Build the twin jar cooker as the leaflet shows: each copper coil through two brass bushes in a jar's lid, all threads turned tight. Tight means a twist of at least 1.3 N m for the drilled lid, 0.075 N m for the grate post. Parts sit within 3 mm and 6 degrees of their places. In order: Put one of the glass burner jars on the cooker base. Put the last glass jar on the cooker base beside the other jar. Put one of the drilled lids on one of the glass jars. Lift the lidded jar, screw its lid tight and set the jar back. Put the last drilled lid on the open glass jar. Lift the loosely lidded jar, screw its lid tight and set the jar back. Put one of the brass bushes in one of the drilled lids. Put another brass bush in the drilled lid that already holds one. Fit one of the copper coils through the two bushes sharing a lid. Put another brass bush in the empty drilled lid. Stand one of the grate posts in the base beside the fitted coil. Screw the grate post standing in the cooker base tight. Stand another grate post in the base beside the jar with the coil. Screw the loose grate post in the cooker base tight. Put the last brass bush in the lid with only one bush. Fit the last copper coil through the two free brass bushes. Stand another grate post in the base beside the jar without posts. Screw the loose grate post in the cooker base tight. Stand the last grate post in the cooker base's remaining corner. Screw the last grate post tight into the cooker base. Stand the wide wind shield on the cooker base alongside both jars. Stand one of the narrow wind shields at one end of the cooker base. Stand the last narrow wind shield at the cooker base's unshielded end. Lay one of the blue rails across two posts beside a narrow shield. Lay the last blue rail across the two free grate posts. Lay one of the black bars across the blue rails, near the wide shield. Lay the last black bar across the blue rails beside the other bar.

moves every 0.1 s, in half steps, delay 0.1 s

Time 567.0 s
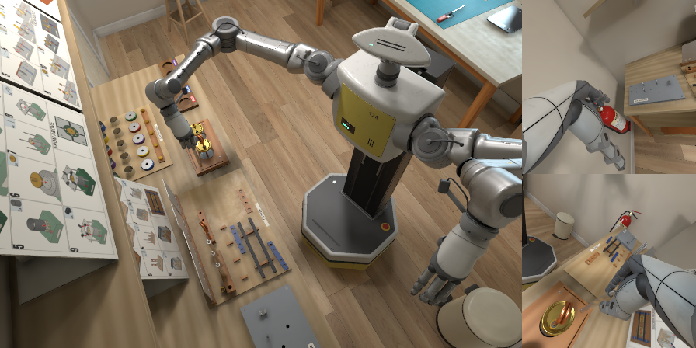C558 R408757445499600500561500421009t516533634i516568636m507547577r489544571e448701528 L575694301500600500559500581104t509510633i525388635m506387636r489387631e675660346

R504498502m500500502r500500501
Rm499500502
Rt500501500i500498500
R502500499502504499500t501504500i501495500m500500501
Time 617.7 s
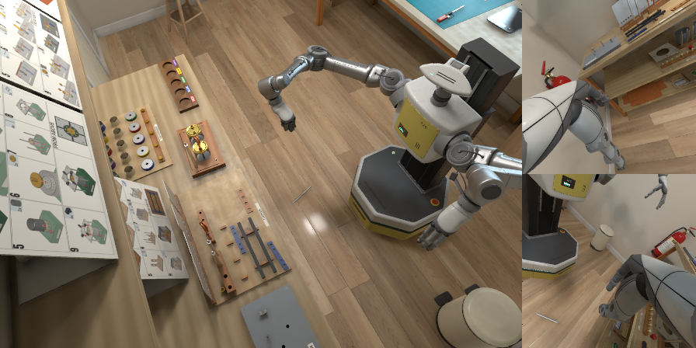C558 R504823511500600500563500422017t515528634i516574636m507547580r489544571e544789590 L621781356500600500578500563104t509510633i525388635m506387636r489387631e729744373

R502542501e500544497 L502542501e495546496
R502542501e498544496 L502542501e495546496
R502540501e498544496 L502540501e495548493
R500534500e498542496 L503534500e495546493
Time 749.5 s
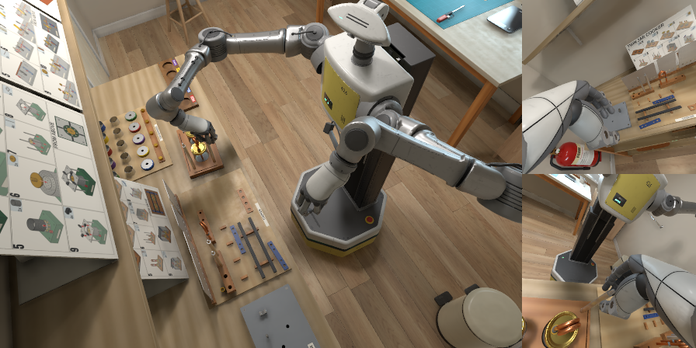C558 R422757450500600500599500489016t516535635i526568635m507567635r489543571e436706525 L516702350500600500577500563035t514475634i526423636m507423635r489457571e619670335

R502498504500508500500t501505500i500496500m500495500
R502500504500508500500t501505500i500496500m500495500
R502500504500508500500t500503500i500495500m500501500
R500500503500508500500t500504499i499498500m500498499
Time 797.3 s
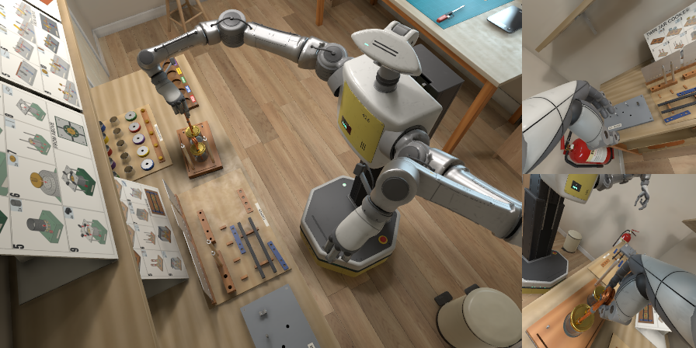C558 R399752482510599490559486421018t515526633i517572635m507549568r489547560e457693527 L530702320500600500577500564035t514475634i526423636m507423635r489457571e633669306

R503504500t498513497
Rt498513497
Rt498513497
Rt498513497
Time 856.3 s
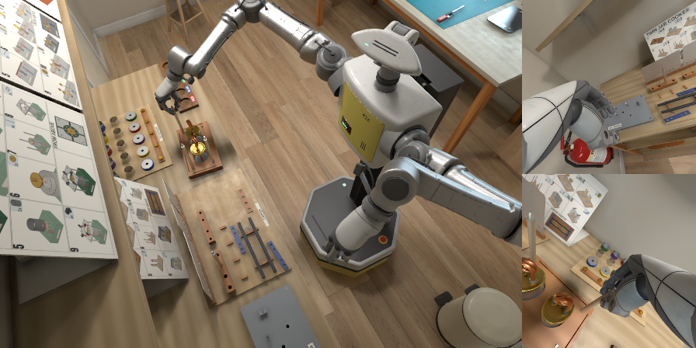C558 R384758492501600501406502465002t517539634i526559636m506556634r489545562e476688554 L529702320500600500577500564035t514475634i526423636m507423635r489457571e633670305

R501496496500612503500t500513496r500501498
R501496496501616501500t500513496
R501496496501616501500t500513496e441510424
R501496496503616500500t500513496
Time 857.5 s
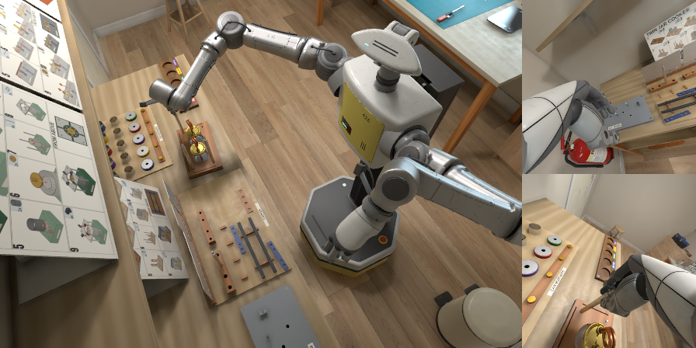C558 R384758492500600500480500598002t517539634i526559636m507556634r489546560e456692524 L530702320500600500577500564035t514475634i526423636m507423635r489457571e633669306

R501496499500496500500t500501500i500499500m500499500
R500496500500476500500t500499500i500500499m500501500e506488511
R500496500500438500500i500500499
R500496500499408501500t500499500i500501500m500502500
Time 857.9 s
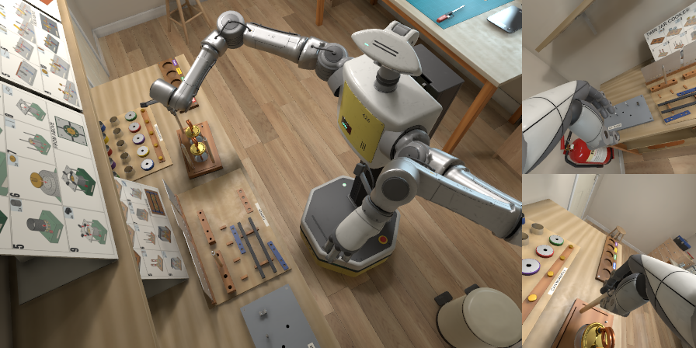C558 R384758492501600500469500595005t516538635i527561636m507556634r489546560e458690529 L530702320500600500577500564035t514475634i526423636m507423635r489457571e633669306

R500496500499396501500
R500496500499394501500t499496500i499504500m500506500
R501498499497394500500t499494500i499507499m500511500r500498505e553492576
R501498499497396500500t499496500i499506500m500512501
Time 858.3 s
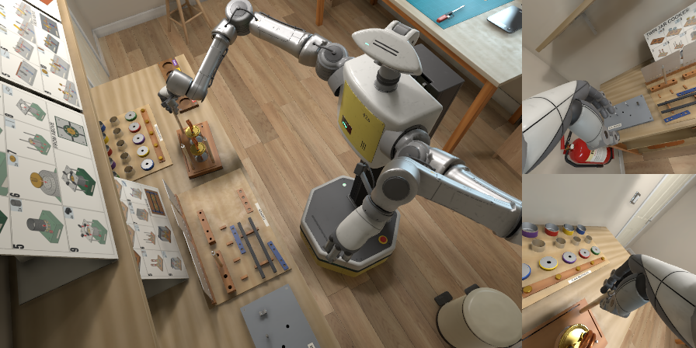C558 R384758492501600501414500550011t516535634i526564636m507561634r489546560e468689545 L530702320500600500577500564035t514475634i526423636m507423635r489457571e633669306

R504498501497396500500i500503500r500499506
R503496503497398500500t500501500m500501501r500499506
R503496503497404500500m500498500r500499506e526490525
R500496503496408502500
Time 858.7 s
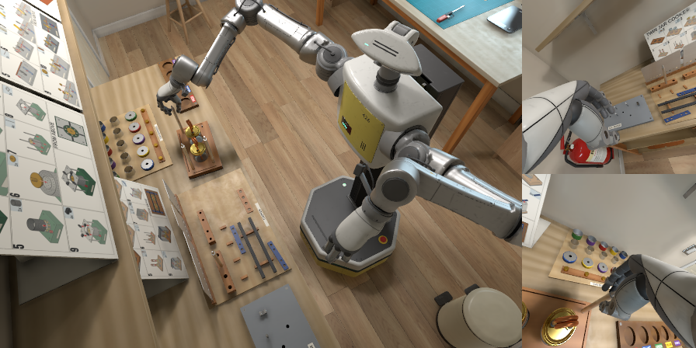C558 R384758491501600501402501480020t516533635i526568636m507569635r489544569e475688554 L530702320500600500577500564035t514475634i526423636m507423635r489457571e633669306

R500498503497414500500
R500498503497418500500
R500496500499416499500e475530480
R501496499499408499500e464552471
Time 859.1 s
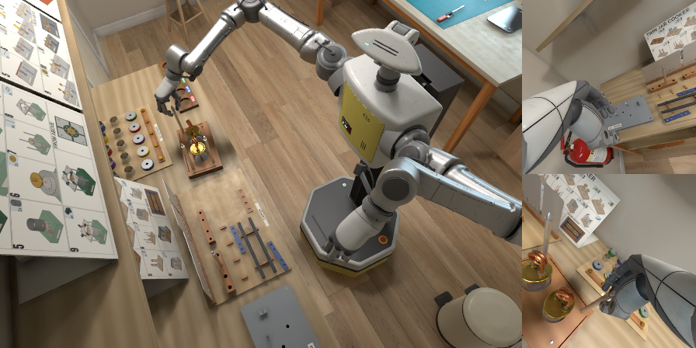C558 R384758492500600501431501428019t516533635i526568636m507568635r489543571e474689553 L530702320500600500577500564035t514475634i526423636m507423635r489457571e633669306

R504498498497402497500
R504498498498398496500
R505498497500394497500
R504498496500394497500
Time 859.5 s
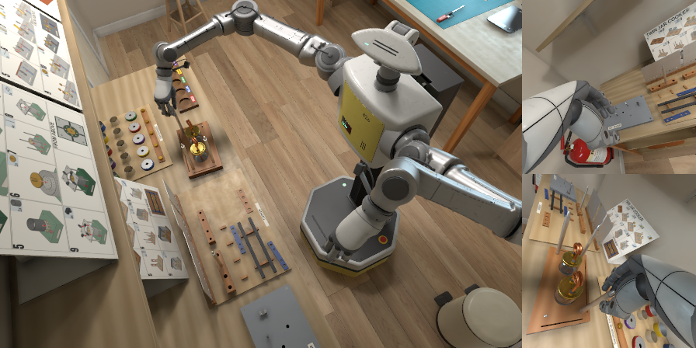C558 R383758492499600501484501401019t516533635i526568636m507568635r489543571e467697545 L530702320500600500577500564035t514475634i526423636m507423635r489457571e633669306

R505498497500414497500
R507498495501452496500
hold
hold
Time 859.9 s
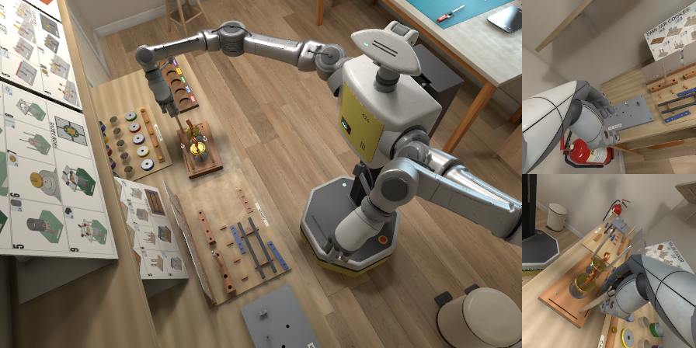C558 R383758491499600499541500409019t516533635i526568636m507568635r489543571e455703526 L529702320500600500577500564035t514475634i526423636m507423635r489457571e633669306

R506498502501500499500
hold
hold
R504498498500502500500t501504500i500496500m500497500
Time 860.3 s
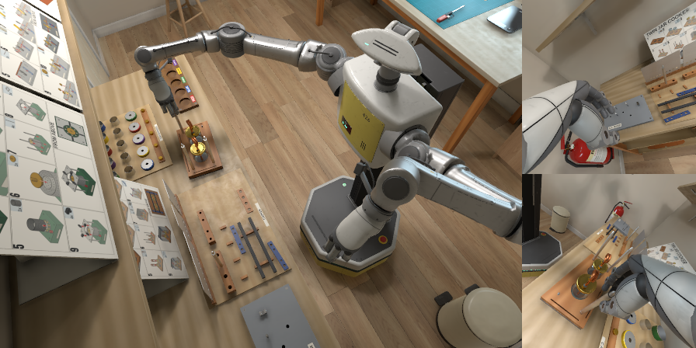C558 R384758492500600500541500409019t516533635i526568636m507568635r489543571e455703525 L530702320500600500577500564035t514475634i526423636m507423635r489457571e633669306

R503498500500506500500t501505500i500494500m500495500
R504498501500508500500t501505500i500494500
R504498501500508500500t500500499i500493499m500495500e500496503
R503498500500506500500t500499499i500493499m500495500e503496500
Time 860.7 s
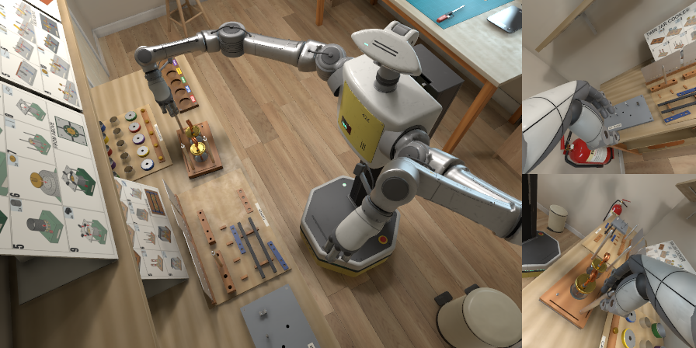C558 R384758492500600500538500408011t516537635i526563636m507564635r489543571e456703527 L530702320500600500577500564035t514475634i526423636m507423635r489457571e633669306

R503496500500506500500i500494500m500495500e500498500
R503496500500508500500i499500500m500495500e500498503
R504498501500516500500t500503499i499498499m500499499
R501498501500550500500t501510498i498495498m500497498r500500498
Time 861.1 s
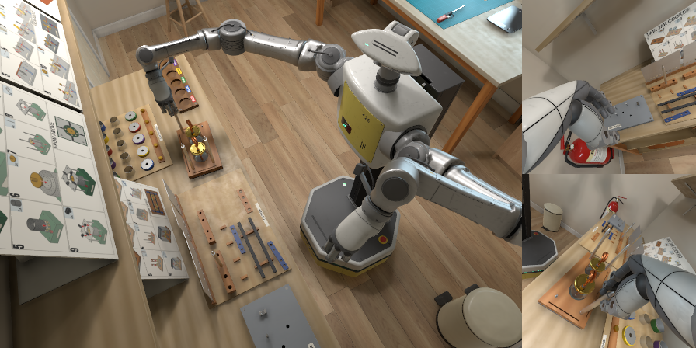C558 R384758491500600500533500405007t516535634i526559636m507557636r489543571e457702530 L529702320500600500577500564035t514475634i526423636m507423635r489457571e633669306

R503498503500588503500t501516496i498491497m500495497r500500497
R504496504500608503500t502520493i497489495m499493496r500500497e567460605
R506498502499610501500t502521492i496486494m499492496r500500497
R503498500497602503500t501520492r500500497e554448556
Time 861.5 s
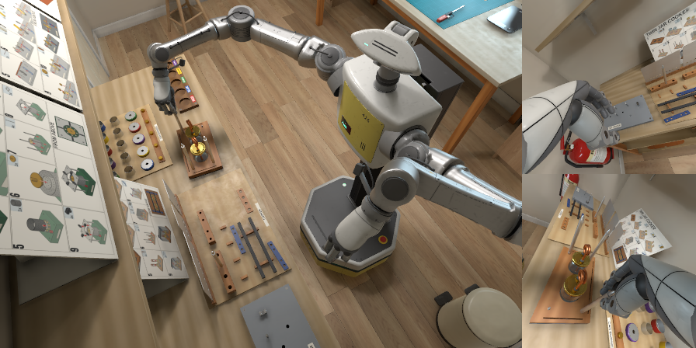C558 R384758492500600502483502402003t517539634i526558636m506556634r489543568e466697545 L530702320500600500577500564035t514475634i526423636m507423635r489457571e633669306

R504498498497592503500t501520492i496484494m500493497r500500497
R504498498497588503500t501521492r500501497
R504498498497586503500t501521492r500501497
R504498498499584504500t501521492r500501497e504494504
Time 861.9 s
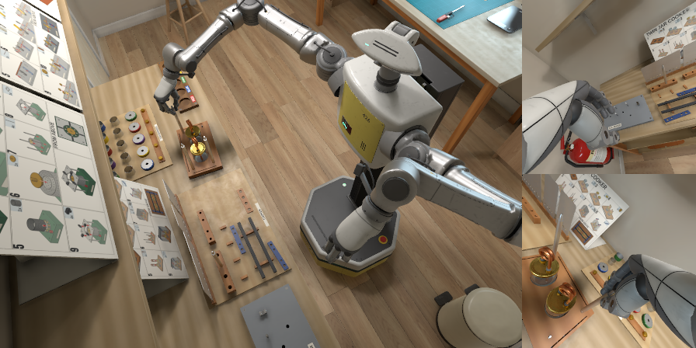C558 R384758492501600501420502440001t517539634i525559636m506555634r489544564e476688555 L530702320500600500577500564035t514475634i526423636m507423635r489457571e633670305

R504498496500590503500t501521492i497483493
R504498496501604501500t501521492r500501498
R503498497501612501500t501521492i496484493e459510456
R501498496501616501500t500520492m500494497r500502499
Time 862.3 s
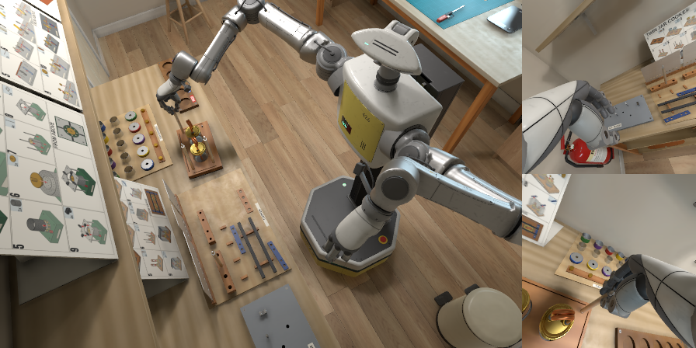C558 R384758492501600500400501493000t517540633i527558636m506554634r489545561e474689553 L530702320500600500577500564035t514475634i526423636m507423635r489457571e633669306

R501496496501616501500t500520492m500498499e438506419
R501496496503616500500t500520492i495484493
R500496497503616500500t500520492i496483493
R500496497504616498500t500520492i497484493m500499500
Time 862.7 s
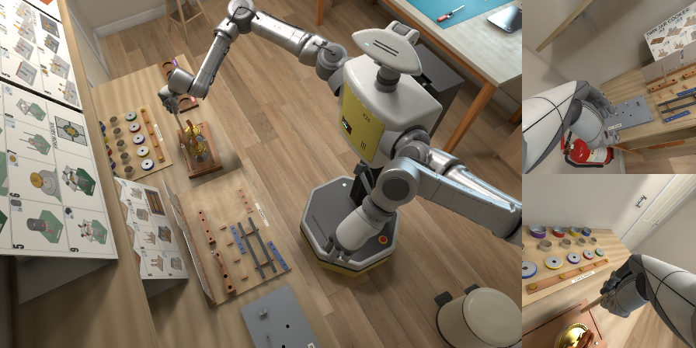C558 R384758492500600498427501568000t517540633i526559636m506552633r489547560e464690540 L530702320500600500577500564035t514475634i526423636m507423635r489457571e633670305

R500496497504592498500t500521492i496483493e456512411
R500496497504548498500t500521491 Le495506493
R500496500503514500500t502522491i494486494m500493496
Rt502522491i495485494
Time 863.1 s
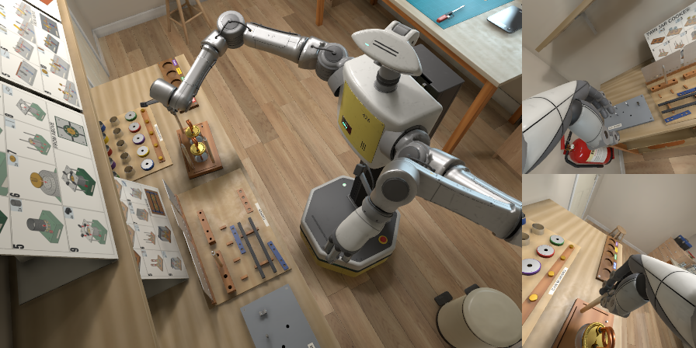C558 R384758492500600499479501598000t517541633i527558636m506553633r489547560e456692525 L529702320500600500577500564035t514475634i526423636m507423635r489457571e633669306

Rt502522492
R500496500500498500500t502519493i496486495m499495497r500499501
R499496499500496500500t500509497i497495498m499503500r500498504
R497496500500472500500t499497500i499507500m500512502r500499506
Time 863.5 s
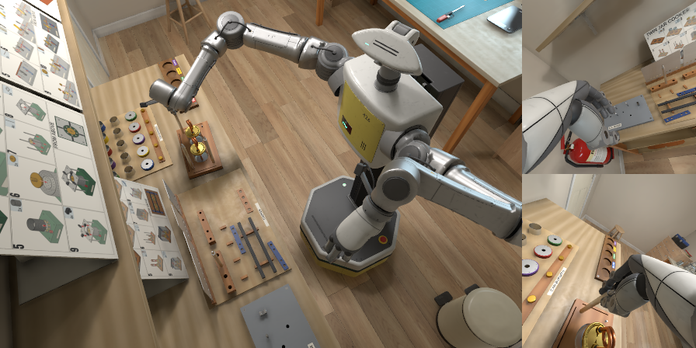C558 R384758492500600500480500598000t517541633i528558636m507552633r489547560e456692525 L530702320500600500577500564035t514475634i526423636m507423635r489457571e633670305

R499496501500434500500t499493501i498509499m501515502r500498508
R499496504500406500500t499492501i498509499m501515503r500498507
R500498503500396500500i499505499m501511502e546488581
R501498501497396500500t500498500i500501500m500502500
